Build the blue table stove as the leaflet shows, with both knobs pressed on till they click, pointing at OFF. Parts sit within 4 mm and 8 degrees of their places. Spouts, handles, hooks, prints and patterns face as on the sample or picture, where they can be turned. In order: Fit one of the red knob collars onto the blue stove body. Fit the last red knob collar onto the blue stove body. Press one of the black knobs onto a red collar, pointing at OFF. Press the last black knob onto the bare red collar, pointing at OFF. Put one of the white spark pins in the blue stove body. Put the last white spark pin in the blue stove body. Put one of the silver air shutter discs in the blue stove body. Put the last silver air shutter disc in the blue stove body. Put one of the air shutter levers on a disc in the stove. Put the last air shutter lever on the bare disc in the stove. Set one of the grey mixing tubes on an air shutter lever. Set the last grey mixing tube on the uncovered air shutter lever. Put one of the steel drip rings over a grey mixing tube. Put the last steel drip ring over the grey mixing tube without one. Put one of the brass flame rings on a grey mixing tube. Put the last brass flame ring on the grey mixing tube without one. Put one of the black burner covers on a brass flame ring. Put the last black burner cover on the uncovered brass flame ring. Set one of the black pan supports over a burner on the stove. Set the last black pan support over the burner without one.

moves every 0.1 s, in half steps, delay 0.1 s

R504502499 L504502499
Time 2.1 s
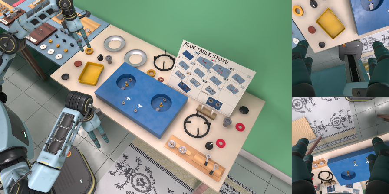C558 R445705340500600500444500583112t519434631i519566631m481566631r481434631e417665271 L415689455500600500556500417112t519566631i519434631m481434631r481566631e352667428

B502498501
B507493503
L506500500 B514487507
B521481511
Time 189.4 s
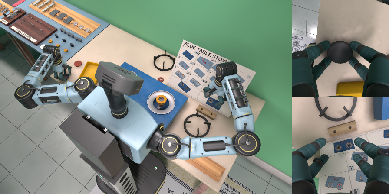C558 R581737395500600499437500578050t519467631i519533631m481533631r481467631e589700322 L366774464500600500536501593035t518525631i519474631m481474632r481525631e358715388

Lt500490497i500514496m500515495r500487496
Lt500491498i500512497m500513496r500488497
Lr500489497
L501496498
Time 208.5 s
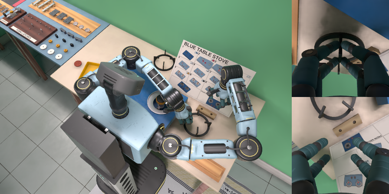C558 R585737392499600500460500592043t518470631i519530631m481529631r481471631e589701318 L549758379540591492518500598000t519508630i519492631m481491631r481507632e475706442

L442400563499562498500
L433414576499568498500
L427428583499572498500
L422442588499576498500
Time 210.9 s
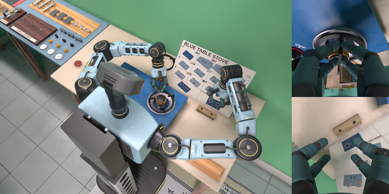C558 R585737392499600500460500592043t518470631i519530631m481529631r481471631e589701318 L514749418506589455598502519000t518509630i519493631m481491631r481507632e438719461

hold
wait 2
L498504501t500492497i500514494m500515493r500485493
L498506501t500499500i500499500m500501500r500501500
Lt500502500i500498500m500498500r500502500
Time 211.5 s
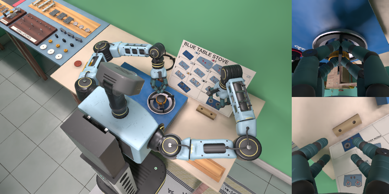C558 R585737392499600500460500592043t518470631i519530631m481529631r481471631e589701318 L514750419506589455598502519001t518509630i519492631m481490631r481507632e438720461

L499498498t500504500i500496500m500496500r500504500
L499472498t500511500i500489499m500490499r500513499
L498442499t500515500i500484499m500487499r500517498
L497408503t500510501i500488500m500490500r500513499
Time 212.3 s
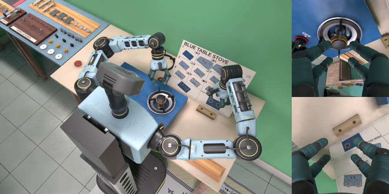C558 R585737392499600500460500592043t518470631i519530631m481529631r481471631e589701318 L514732423509589456597502524031t518524631i519476631m481477631r481524631e438712462

L489532631502442501500
L489542631502434501500
L490544628504428501500
L490546628504426501500
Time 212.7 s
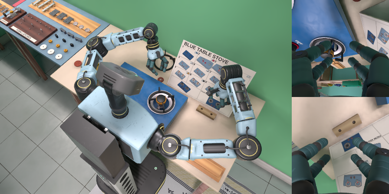C558 R585737392499600500460500592043t518470631i519530631m481529631r481471631e589701318 L513737446523590462583502555032t518524631i519476631m481476631r481524631e427714462

L490548628504424501500
L492550628504424501500
L492550626505426503500
L493552623505432503500
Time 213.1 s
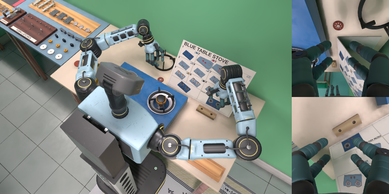C558 R585737392499600500460500592043t518470631i519530631m481529631r481471631e589701318 L512745469536590477551502586032t518524631i519476631m481476631r481524631e420716462

L494554619504440501500
L494554600504454501500
L495550575502468501500
L496532543502482501500
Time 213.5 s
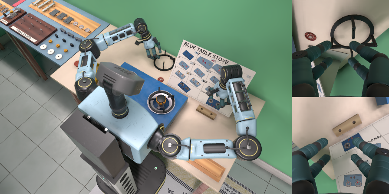C558 R585737392499600500460500592043t518470631i519530631m481529631r481471631e589701318 L511753487540591490523501597032t518524631i519476631m481476631r481524631e420717462

hold
L499506502
L499504498502498499500
hold
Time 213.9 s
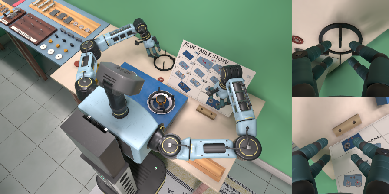C558 R585737392499600500460500592043t518470631i519530631m481529631r481471631e589701318 L511757493540591493515501599032t518524631i519476631m481476631r481524631e420718462

hold
L501514498t500496500i500504500m500505500r500495500
L503528497
L501544498t500496500i500504500m500505500
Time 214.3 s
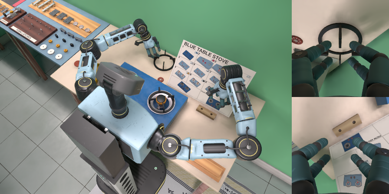C558 R585737392499600500460500592043t518470631i519530631m481529631r481471631e589701318 L511758492541591494514500599029t518522631i519477631m481478631r481522631e420719462

L499550498t500496500i500504500m500505500r500495500
L499544498t500496500i500504500m500505500r500495500
L499530498t500496500i500504500m500505500
L499514498t500496500i500504500m500505500r500495500
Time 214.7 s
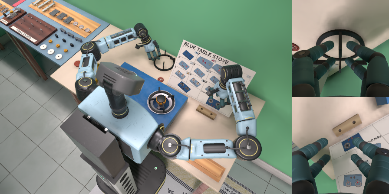C558 R585737392499600500460500592043t518470631i519530631m481529631r481471631e589701318 L511766492540591494514500599019t518517631i519482631m481484631r481516631e420722461

Lt500496500i500504500m500505500r500495500
Lt500496500i500504500m500505500
Lt500496500i500504500m500505500r500495500
Lt500496500i500504500m500505500r500495500
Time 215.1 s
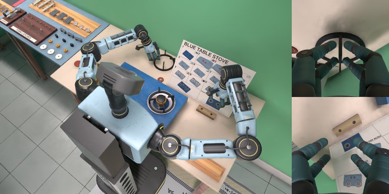C558 R585737392499600500460500592043t518470631i519530631m481529631r481471631e589701318 L511767492541591494514500599010t518513631i519486631m481489631r481511631e420722461

Lt500496500i500504500m500505500r500495500
Lt500496501i500501501m500500499r500501500
Lt500498499i500504499m500507497r500494498
Lt500492495i500514493m500517491r500484492
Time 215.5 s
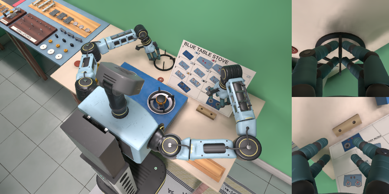C558 R585737392499600500460500592043t518470631i519530631m481529631r481471631e589701318 L511767492541591494514500599004t518509632i519489631m481490632r481510632e420722461

Lt500486491i500524486m500527485r500474485
Lt500485492i500524486m500527484r500473484
hold
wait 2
L499500496
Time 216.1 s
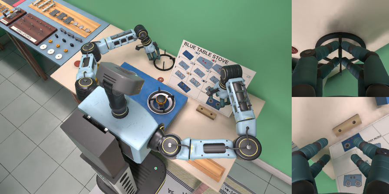C558 R585737392499600500460500592043t518470631i519530631m481529631r481471631e589701318 L511767492541591494514500599000t518508630i519491630m481492631r481508631e420722461

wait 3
L499474498
L497448497
L484420488500508500500e490462503
L467406474499518498500e475460501
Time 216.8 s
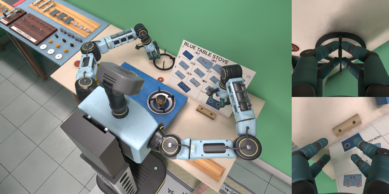C558 R585737392499600500460500592043t518470631i519530631m481529631r481471631e589701318 L511762492540591494514500599000t518508630i519492630m481492631r481508631e420719462

L444408458499532498500
L427420445499546498500
L414432436499556498500
L410438431498564499500
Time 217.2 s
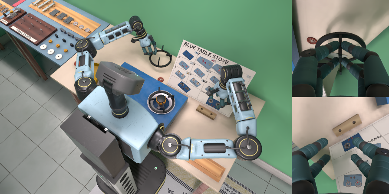C558 R585737392499600500460500592043t518470631i519530631m481529631r481471631e589700318 L502747485539591486534500594000t518508629i519492630m481492631r481508631e411714461

L408442430498570499500
L407446428498572501500
L405448428498574501500
L405452426498574501500
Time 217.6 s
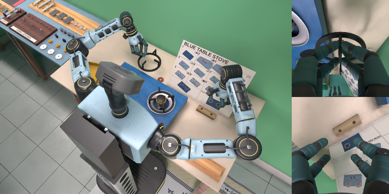C558 R585737392499600500460500592043t518470631i519530631m481529631r481471631e589700318 L486737472531591472568499573000t518508630i519492630m481492631r481508631e402712458

L405460426496572499500
L407476428496570501500
L423520439496564501500
L443562455496558501500
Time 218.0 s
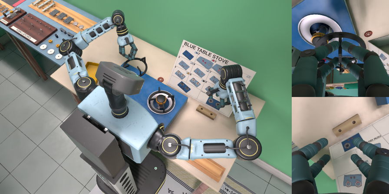C558 R585737392499600500460500592043t518470631i519530631m481529631r481471631e589700318 L470731460517591462592500539000t518508630i519492630m481492631r481508631e394711454

L467582472496544501500
L483576486498530501500
L494550493498516501500
hold
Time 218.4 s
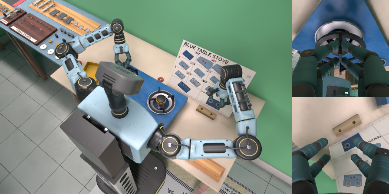C558 R585737392499600500460500592043t518470631i519530631m481529631r481471631e589700318 L464743455506591458599500515000t518508630i519492630m481492631r481508631e391714453

hold
hold
hold
L500506500498500499500
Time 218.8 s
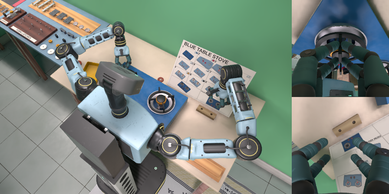C558 R585737392499600500460500592043t518470631i519530631m481529631r481471631e589700318 L464745455505590458599501513000t518508630i519492630m481492631r481508631e391714453

L500512500
L500516500
L499516498498500499500
L499516498
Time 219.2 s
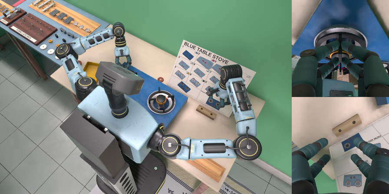C558 R585737392499600500460500592043t518470631i519530631m481529631r481471631e589700318 L464747455505590457599500513000t518508630i519492630m481492631r481508631e391715453

L498516499t500487494m500527484r500473483
L498512499
hold
hold
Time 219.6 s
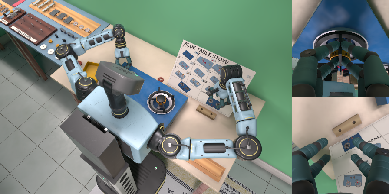C558 R585737392499600500460500592043t518470631i519530631m481529631r481471631e589700318 L464749455506590456599500513000t518508630i519492630m481492631r481508631e390715452

hold
L499502498500500500500t500490495i500517491m500521488r500479488
L499504498t500497499i500506498m500507497r500493497
L499504498t500501500i500499500m500499500r500501500
Lt500503500i500497500m500497500r500503500
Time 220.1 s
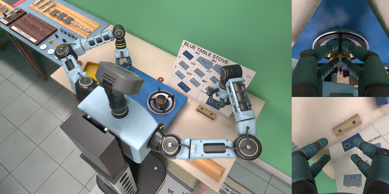C558 R585737392499600500460500592043t518470631i519530631m481529631r481471631e589700318 L464750455506590456599500513002t518509630i519491630m481491631r481509631e390715452

Lt500505500i500495500m500495500r500505500
L499498498t500508500i500492500m500491499r500508499
L499476498t500506501i500494501m500493500r500507500
L498448499r500504500
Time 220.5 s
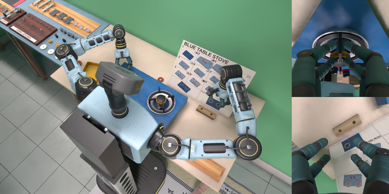C558 R585737392499600500460500592043t518470631i519530631m481529631r481471631e589700318 L464749455506590456599500513016t518516630i519484630m481484631r481516631e391715452

L494418502504500501500
L488404508507500502500e514474511
L469416522518500503500
L447440539528500504500
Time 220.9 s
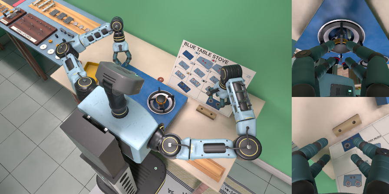C558 R585737392499600500460500592043t518470631i519530631m481529631r481471631e589700318 L462734457505592460599500513018t518517631i519483631m481482631r481517631e392711453

L433472549539500505500
L428494551542502506500
L428510553542502506500
L428520553540500507500
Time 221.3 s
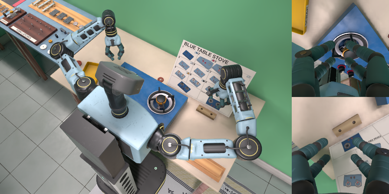C558 R585737392499600500460500592043t518470631i519530631m481529631r481471631e589700318 L450731466503598483599500513018t518517631i519483631m481482631r481517631e385709448

L439530546533500507500
L452534533525500505500
L472526519515500502500
hold
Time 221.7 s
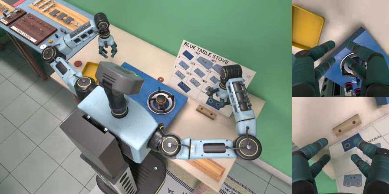C558 R585737392499600500460500592043t518470631i519530631m481529631r481471631e589700318 L441736473500600499599500513018t518517631i519483631m481482631r481517631e377708442

L496504501
hold
hold
hold
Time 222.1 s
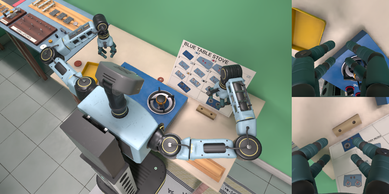C558 R585737392499600500460500592043t518470631i519530631m481529631r481471631e589700318 L441736474500600500599500513018t518517631i519483631m481482631r481517631e377708441

L499502498
hold
hold
hold
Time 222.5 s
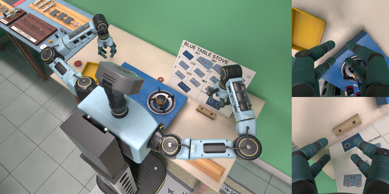C558 R585737392499600500460500592043t518470631i519530631m481529631r481471631e589700318 L441736474500600500599500513018t518517631i519483631m481482631r481517631e377708441

hold
hold
hold
hold
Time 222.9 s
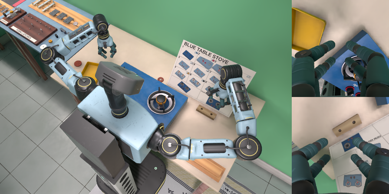C558 R585737392499600500460500592043t518470631i519530631m481529631r481471631e589700318 L441736474500600500599500513018t518517631i519483631m481482631r481517631e377708441

done
